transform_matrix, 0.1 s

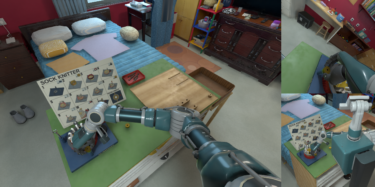R 446 115 100, 0 -1 -100, -17 98 -1, 18, tips 14 31 124, 24 64 125, 6 64 125, -10 41 58, -21 40 53. Base. Head -20 47. Camera 129 -30 745, 64 -23 -73, -34 -94 0
matrix: -0.985 -0.172 0.003 0.446 -0.173 0.985 -0.006 0.115 -0.002 -0.006 -1.000 0.100; gripper: 0.018; thumb: 0.014 0.031 0.124; index: 0.024 0.064 0.125; middle: 0.006 0.064 0.125; ring: -0.010 0.041 0.058; little: -0.021 0.040 0.053
base: 0.000 0.000 0.000
head: -0.349 0.821

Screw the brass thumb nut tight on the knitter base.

matrix: -0.960 0.280 0.005 0.446 0.280 0.960 0.002 0.117 -0.004 0.003 -1.000 0.100; gripper: 0.004; thumb: 0.018 0.048 0.119; index: 0.023 0.056 0.123; middle: 0.005 0.056 0.123; ring: -0.010 0.041 0.057; little: -0.021 0.041 0.052
